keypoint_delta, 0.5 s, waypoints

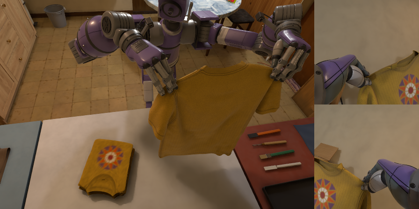R 52 340 327, 55 71 -44, 24 -64 -73, 0, tips 17 39 125, 23 51 126, 8 49 126, -12 47 122. L 343 338 384, -35 71 -61, -3 64 77, 0, tips 17 -40 125, 22 -53 126, 6 -48 126, -12 -47 122. Base. Camera 1695, 4 79 62, 100 -5 0

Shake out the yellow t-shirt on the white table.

R499453493504492490504490492t502535483i495479490m498489494r500500500 L502454494501490487500488489t503465482i497521490m500511494 B500500500
